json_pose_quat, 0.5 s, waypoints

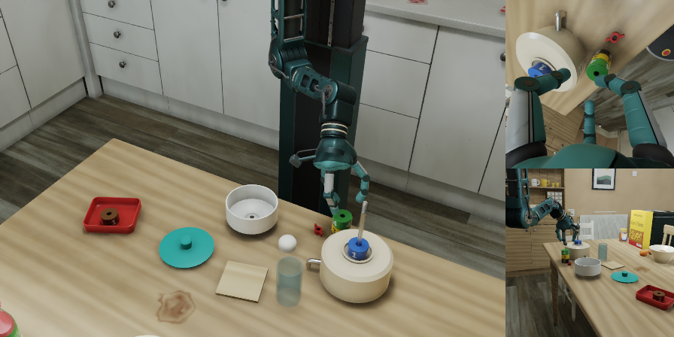R 317 292 130, 13 30 -95, -98 -10 -16, 52, tips 0 -42 153, 16 9 153, -37 21 153. Camera 1231 670 1009, -64 -44 -63, -56 83 -1
{"arm": {"position": [0.317, 0.292, 0.130], "rotation": [0.157, -0.740, 0.652, 0.052], "gripper": 0.052, "thumb": [0.000, -0.042, 0.153], "index": [0.016, 0.009, 0.153], "middle": [-0.037, 0.021, 0.153]}}

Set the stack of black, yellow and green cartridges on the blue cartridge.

{"arm": {"position": [0.305, 0.282, 0.105], "rotation": [0.156, -0.743, 0.649, 0.053], "middle": [-0.036, 0.021, 0.153]}}
